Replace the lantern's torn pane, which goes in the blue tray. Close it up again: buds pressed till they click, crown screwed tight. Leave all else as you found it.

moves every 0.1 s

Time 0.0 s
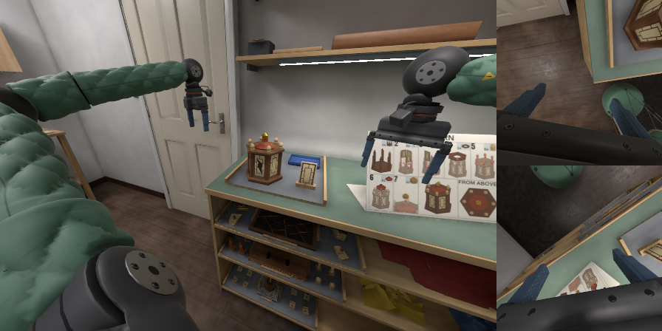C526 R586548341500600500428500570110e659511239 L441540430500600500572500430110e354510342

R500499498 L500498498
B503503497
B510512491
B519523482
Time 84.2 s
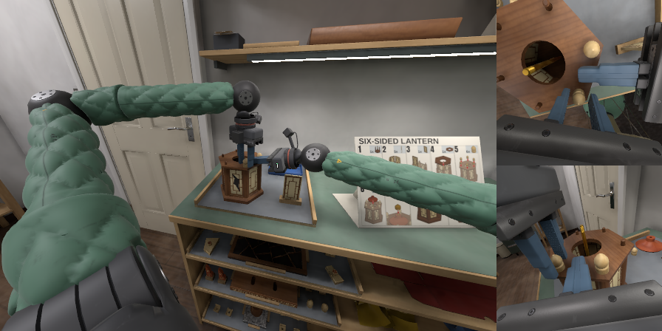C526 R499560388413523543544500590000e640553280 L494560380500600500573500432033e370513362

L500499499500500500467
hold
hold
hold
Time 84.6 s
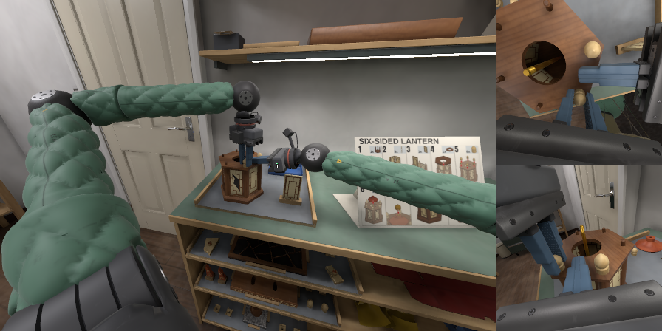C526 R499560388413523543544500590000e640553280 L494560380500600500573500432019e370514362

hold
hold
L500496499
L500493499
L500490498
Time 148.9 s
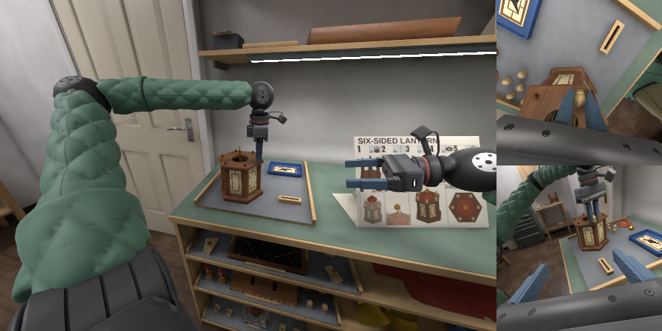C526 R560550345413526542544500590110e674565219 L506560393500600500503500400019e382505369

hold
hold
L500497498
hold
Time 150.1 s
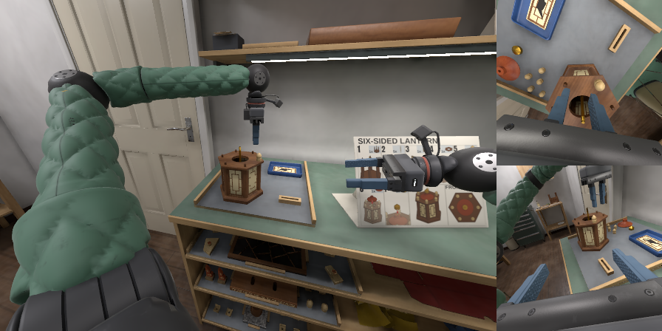C526 R560550345413526542544500590110e674565219 L502547406500600500503500400033e382502367

L485504551
L485510550e506511510
L487520545501499500500
L489530538
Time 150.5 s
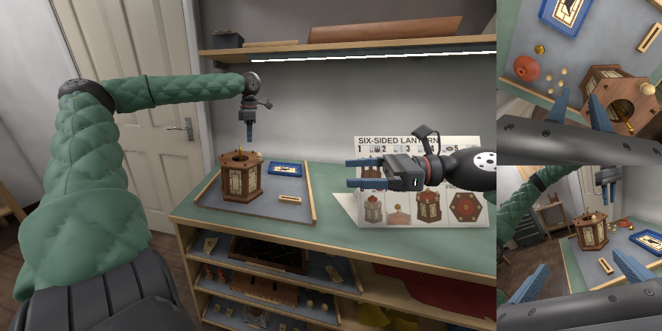C526 R560549345413526542544500590110e674565219 L496554426500600500504500400033e383507370

L491540530
L493546522
L495550514
L497552509
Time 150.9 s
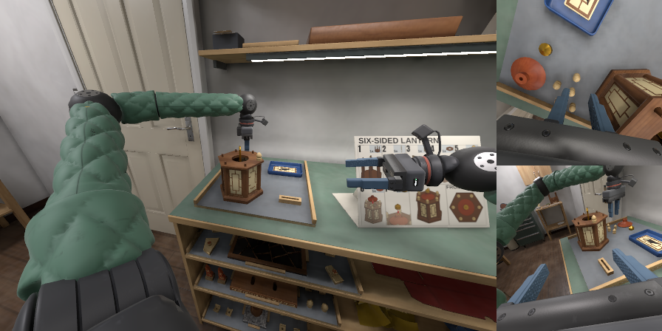C526 R560549345413526542544500590110e674565219 L494574435500600500504500400033e383514373

L498550504500500499500
L499545501
L499526500
L499508499501500500500
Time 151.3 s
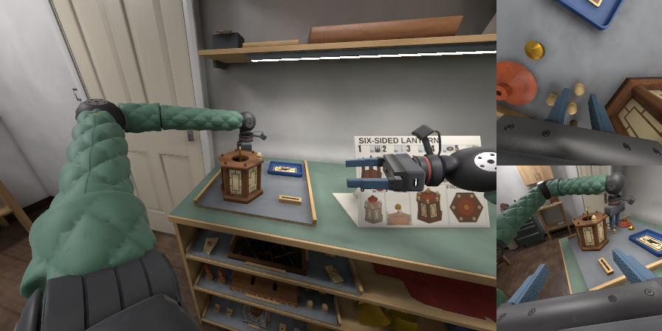C526 R560549345413526542544500590110e674565218 L493589437500600499504499400033e383519375

hold
hold
L500506498
L500514499
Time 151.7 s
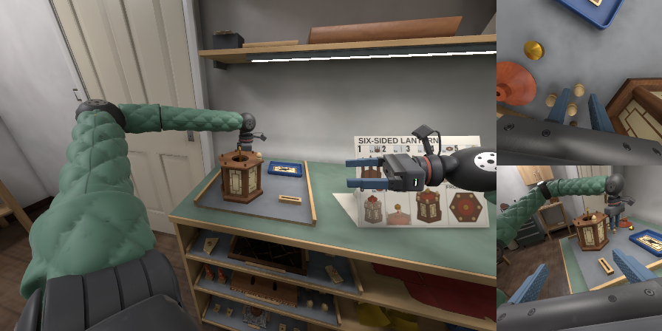C526 R560549345413526542544500590110e674565219 L493591437500600500504500400033e382520376

L499518498
L499515498
L500510498
L500505498
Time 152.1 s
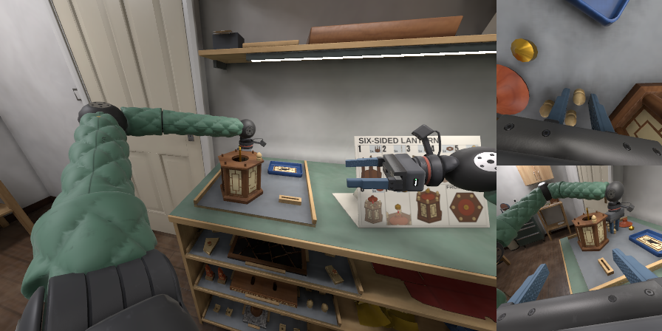C526 R560549345413526542544500590110e674565219 L493597436500600500504500400033e383522376

hold
hold
L500498499500500500467
hold
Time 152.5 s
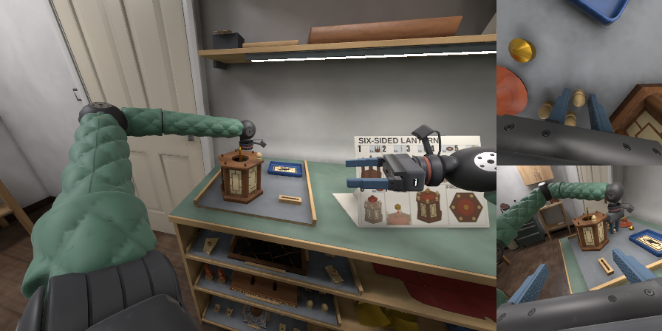C526 R560549345413526542544500590110e674565219 L493598436500600500504500400021e383522376

hold
hold
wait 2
L499493498
L499485498
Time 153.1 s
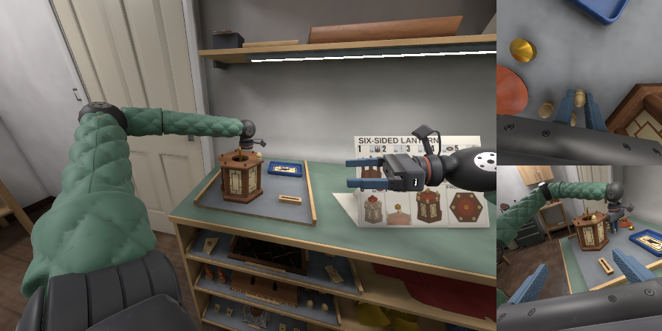C526 R560549345413526542544500590110e674565219 L493597436500600500504500400019e383522376

L499471498
L500457496
L500448493e504485497
L500445490e503484496
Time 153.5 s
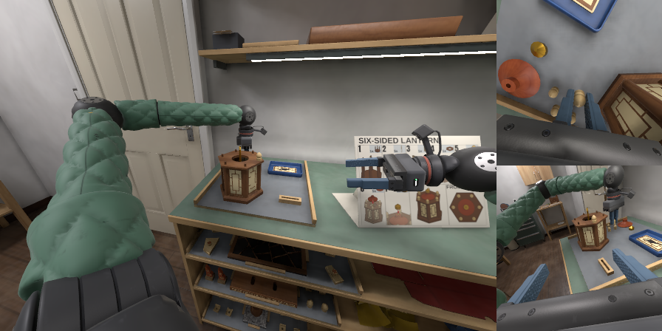C526 R560549345413526542544500590110e674565219 L493580435500600500504500400019e382518374

L499447485
L500446480
L499452473
L500455468
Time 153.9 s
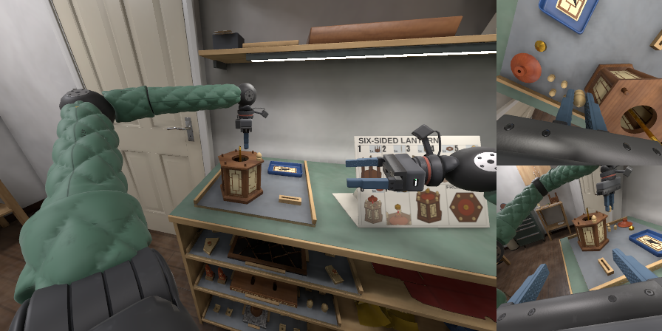C526 R560549345413526542544500590110e674565219 L493559426500600500504500400019e380513371

L500460462
L500465456
L499472452
L499478449
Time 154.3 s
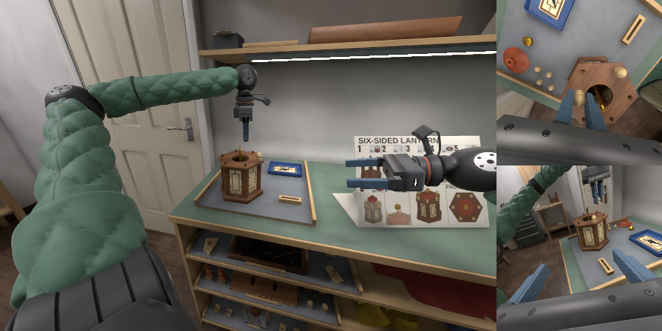C526 R560549345413526542544500590110e674565219 L493546409500600501504501400019e376511367

L499484446e494500495
L500490445e495502497
L500502446
L500514450
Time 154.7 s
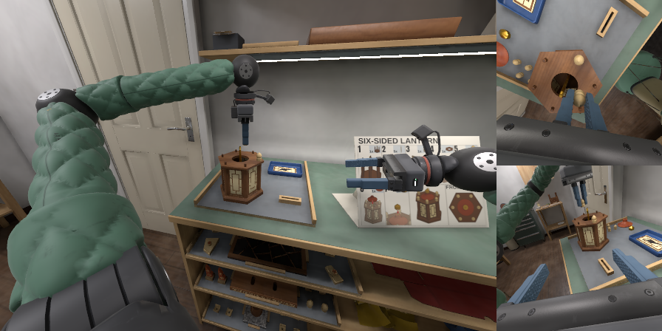C526 R560549345413526542544500590110e674565219 L493544387500600501504501400019e372513364

L499527465
L500532480
L500523491
L500509496
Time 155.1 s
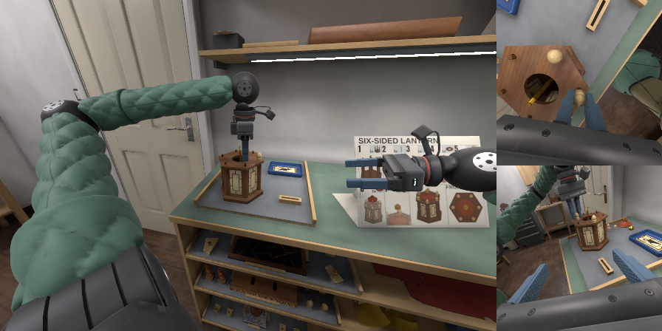C526 R561550345413526542544500590110e674565219 L493555380500600500504500400019e370520365

hold
hold
L500501498
L499504498
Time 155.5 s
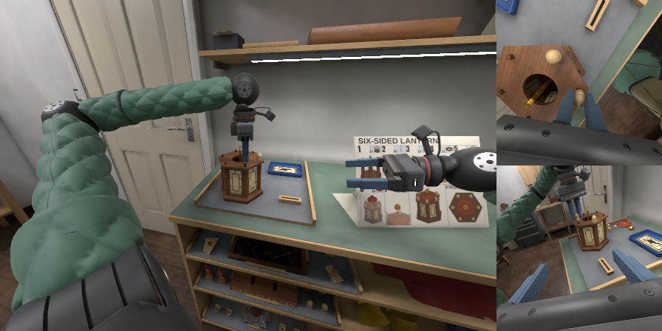C526 R561549345413526542544500590110e674565219 L494556380500600500504500400019e370520366

L499506499
L500506499
L500507498
L500507498501500501500
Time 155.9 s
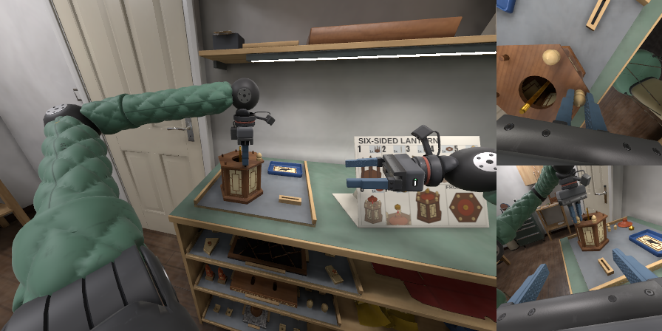C526 R561549345413526542544500590110e674565219 L493559380500600500504500400019e369522366

L500508498
L500507498500500500500
L499506498
L499505498
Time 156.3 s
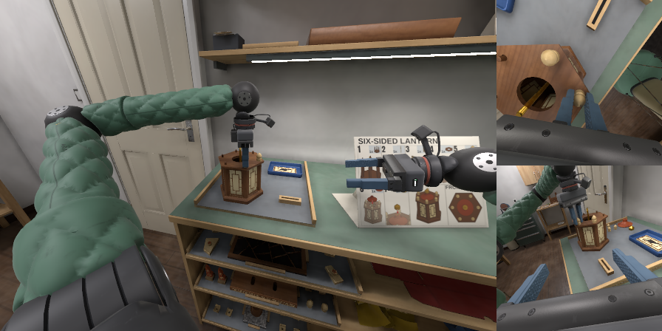C526 R561550345413526542544500590110e674565219 L493560380500600501504501400019e369524367

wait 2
L499502498
L499499498500500500514
L499498498
hold
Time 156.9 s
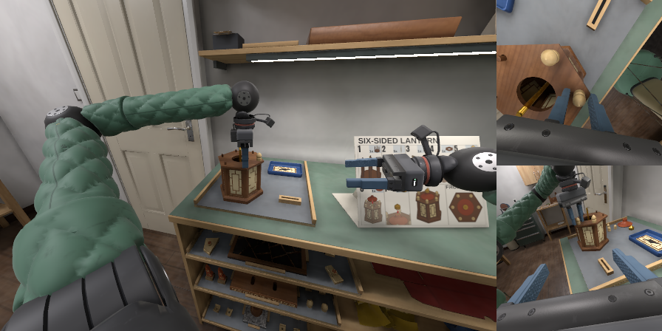C526 R560549346413526542544500590110e674565219 L493560380500600501504501400033e369524366

hold
hold
hold
hold
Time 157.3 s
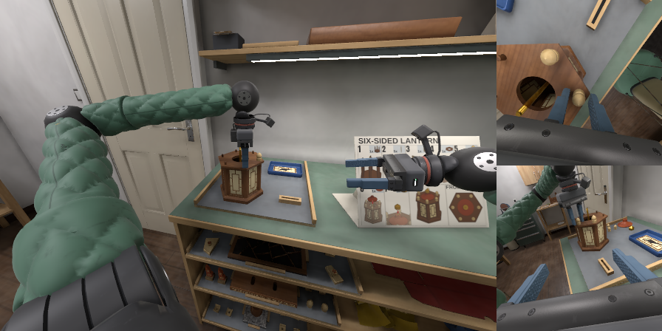C526 R561549345413526542544500590110e674565219 L493560380500600501504501400033e369523366

L500483499
L500468501e505477496
L498462511500497500500e506477496
L495468525500494500500e506483498
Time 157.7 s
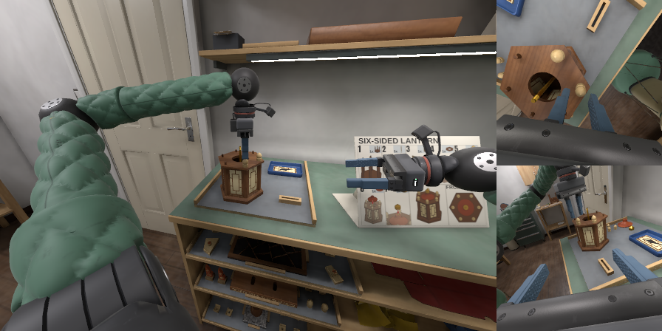C526 R561549345413526542544500590110e674565219 L493551382500600501505501400033e370518365

L492475539500493501500e506487500
L490482546500493500500
L489486550500493500500
L490489550500493500500
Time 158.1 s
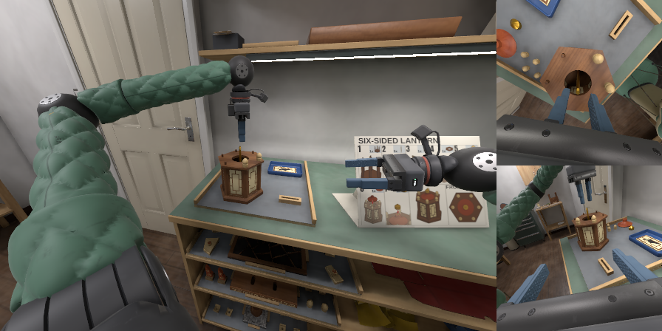C526 R560549345413526542544500590110e674565219 L489542400500600500516499401033e371515365

L490494550501492501500
L490499550501492501500
L491511546501492500500
L491523542501491500500
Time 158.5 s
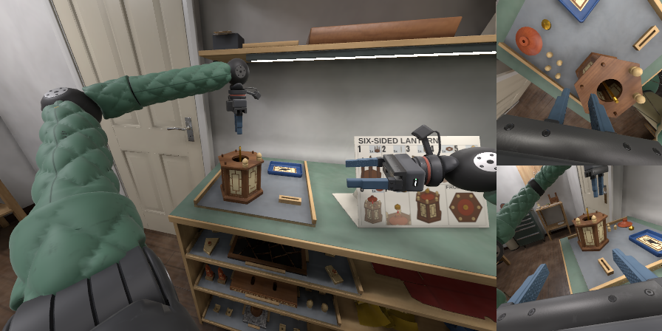C526 R561549345413526542544500590110e674565219 L485543421500600499527499404033e374512366

L492535536501490500500
L494542528501490500500
L496547519501490500500
L497549513501491500500e504518510
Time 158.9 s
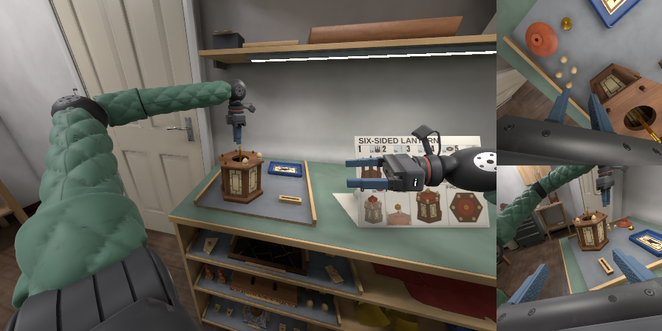C526 R561549345413526542544500590110e674565219 L482560434500600499540499408033e375518369

L497552509501492500500
L498552506500493500500
L499550503500493500500
L499543500500494500500
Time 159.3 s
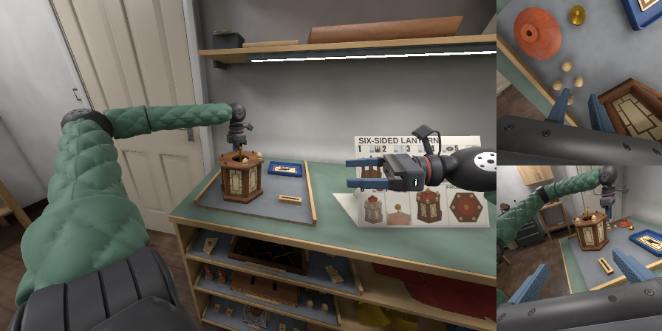C526 R561549345413526542544500590110e674565219 L482582437499600499550499413033e374527371

L499526499501496500500
hold
hold
hold
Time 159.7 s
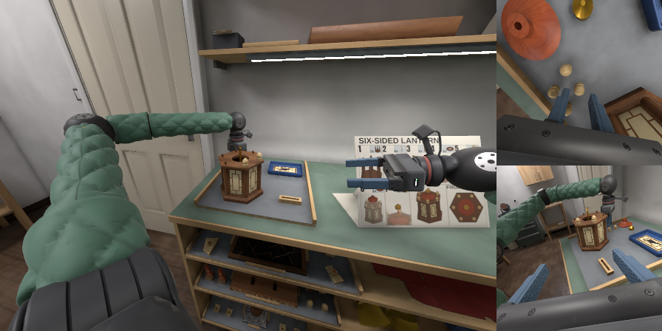C526 R561549345413526542544500590110e674565218 L482589437499600500553500415033e373529372

L500506498
L499514498500500499500
L499517498
L499514498
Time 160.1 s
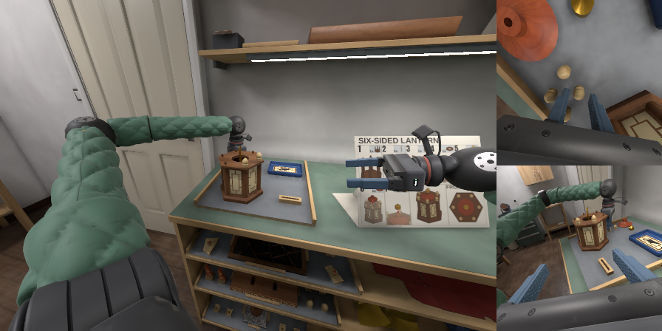C526 R561549345413526542544500590110e674565219 L482594437500600500553499415033e373532372

L500510498
L499506498
hold
hold
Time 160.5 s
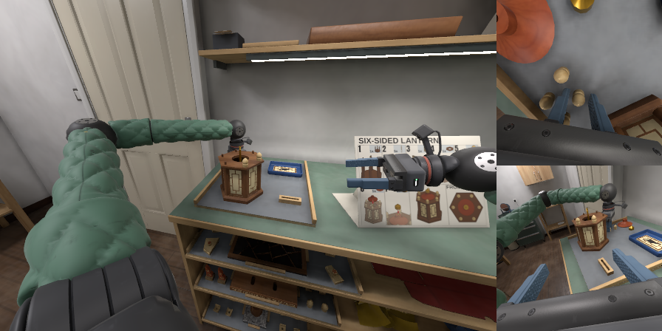C526 R561549345413526542544500590110e674565219 L482598437500600500553500415033e373533372

hold
L499498499501500500467
hold
L499498498500500500500
hold
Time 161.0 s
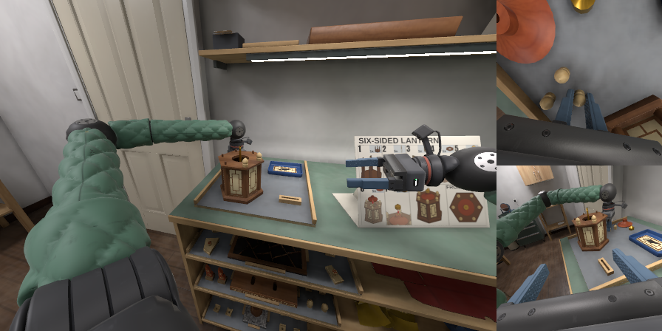C526 R561549345413526542544500590110e674565219 L482598437500600500553500415019e373533372

hold
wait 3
L500493498
L499485498
L499469498
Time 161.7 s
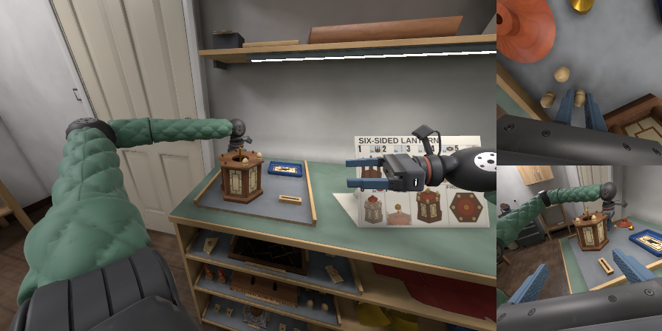C526 R561549345413526542544500590110e674565219 L482596437500600500553500415019e373533372

L499453497
L499442495e507477499
L499440492e505477497
L498442488
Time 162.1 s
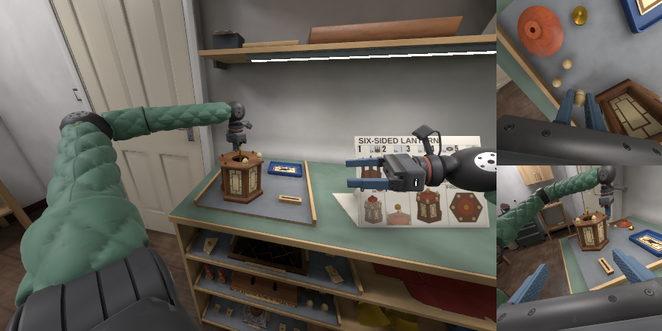C526 R561549345413526542544500590110e674565219 L482575436500600500553500415019e373527370

L498442483
L497444476
L496450468
L494463458
